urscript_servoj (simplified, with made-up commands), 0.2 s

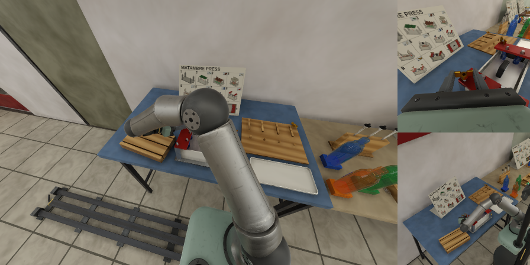R joints -45 40 25 94 -72 98 139, 446 343 976, 65 -66 -38, -71 -70 0, 43. Torso joints 441. Base. Head 12 50. Camera 8 167 1449, 63 14 -76, 22 -98 0
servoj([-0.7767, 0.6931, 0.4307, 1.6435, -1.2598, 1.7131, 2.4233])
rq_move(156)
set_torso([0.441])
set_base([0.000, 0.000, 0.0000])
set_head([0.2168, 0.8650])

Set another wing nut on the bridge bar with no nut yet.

servoj([-0.7775, 0.6957, 0.4300, 1.6427, -1.2599, 1.7118, 2.4245])
rq_move(179)
set_base([0.000, 0.000, -0.0002])
